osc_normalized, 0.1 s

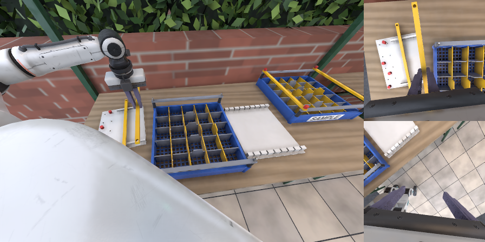R 350 -370 296, 0 1 -100, -8 -100 -1, 128. L 373 440 169, 8 8 -99, 72 -70 0, 15. Base. Head 33 50. Camera 134 42 550, 54 35 -77, 54 -84 0

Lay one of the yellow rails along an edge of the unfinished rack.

[0.000, 0.000, 0.000, 0.000, 0.000, 0.000, -1.00, -0.048, -0.159, 0.004, -0.003, 0.001, -0.039, 1.00, 0.000, 0.000, 0.000, 0.000, 0.000]
